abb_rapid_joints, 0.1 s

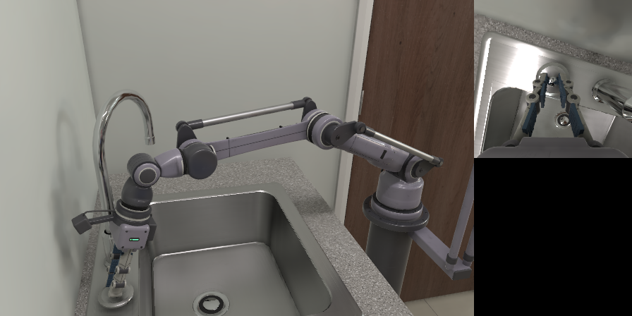R joints -15 63 91 0 70 -1, 720 193 213, 32 9 -94, 27 -96 0, 19. Camera 614 827 765, -19 -88 -43, -98 21 0
MoveAbsJ [-14.9,63.0,91.2,0.3,70.3,-0.8], vmax, fine, tool0;
g_MoveTo 19.0;

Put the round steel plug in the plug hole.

MoveAbsJ [-14.2,53.3,94.7,0.6,70.3,-1.5], vmax, fine, tool0;
g_MoveTo 1.2;
